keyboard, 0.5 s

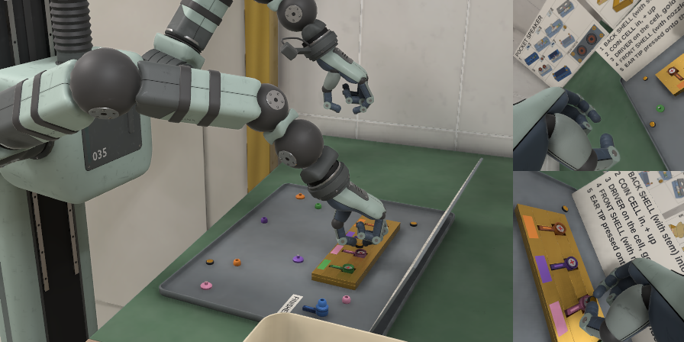R 155 520 1000, 1 100 0, 100 -1 2, 2, tips 15 27 90, 15 48 92, 5 36 58, -8 34 52. L 157 382 1251, -2 100 0, -97 -2 23, 10, tips 14 -23 91, 14 -56 92, 5 -36 62, -8 -34 55. Base. Camera 549, 0 36 93, 100 1 0

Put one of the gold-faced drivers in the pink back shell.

R> f5 x2
